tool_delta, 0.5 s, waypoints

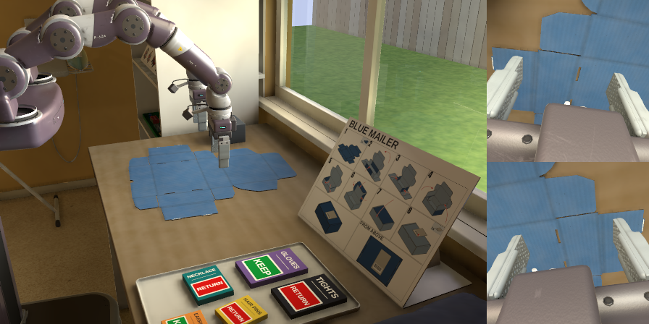R -74 544 1318, -2 100 5, 26 5 -96, 94. L -156 544 1617, 2 100 -6, 25 -6 -97, 94. Base. Camera 667, 0 39 92, 100 1 0

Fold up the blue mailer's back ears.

R500503553 L500497553500500500500 B500500500
